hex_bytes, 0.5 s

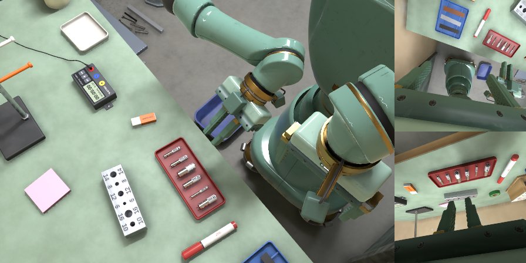R 35 710 342, -60 70 -39, 54 1 -84, 20. L 170 516 170, 0 100 0, -69 0 72, 110. Camera 837, 0 90 44, 100 0 0

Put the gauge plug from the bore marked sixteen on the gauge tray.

7DA7FC782800800800D18800800800800800800000
